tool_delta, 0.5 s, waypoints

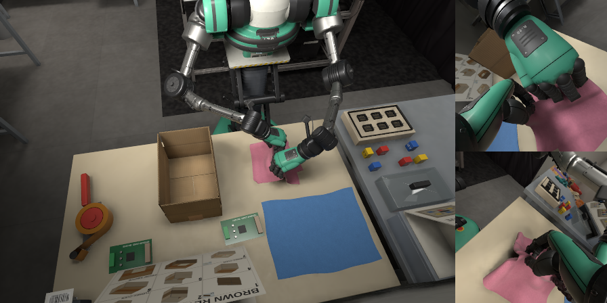R 176 847 529, -1 100 0, 99 1 17, 0, tips 18 44 122, 25 57 126, 5 57 126, -13 53 123, -28 53 109. L 199 849 434, 1 100 0, 99 -1 17, 0, tips 14 -48 120, 18 -59 126, 4 -57 125, -13 -52 122, -27 -54 110. Base. Camera 1711, 0 86 51, 100 0 0

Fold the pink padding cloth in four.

R501487471500500500500t503533481i494478490m500487494r501497499l500500500 L499489470500500500500t506474484i502523490m501510495r500500500l500500500 B500500500
